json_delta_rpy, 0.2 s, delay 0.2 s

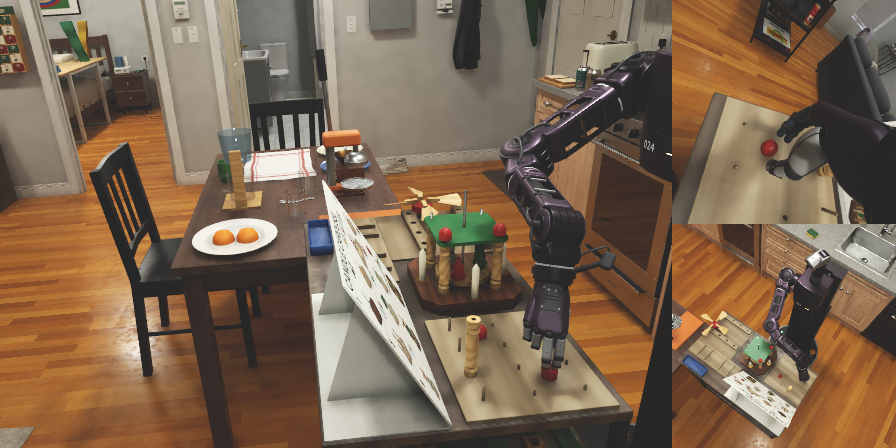R 417 237 58, -8 -16 -98, 46 87 -18, 33, tips 13 17 104, 20 63 105, 5 62 105, -8 34 53, -18 34 49. Base. Camera 800 914 617, -6 -91 -40, -99 9 -5

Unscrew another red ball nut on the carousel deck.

{"arm": {"position": {"x": 0.2, "y": -35.1, "z": 34.6}, "rotation": {"roll": -1.8, "pitch": 2.1, "yaw": -10.1}, "ring": {"ring_x": 0.0, "ring_y": 0.0, "ring_z": 1.0}}}
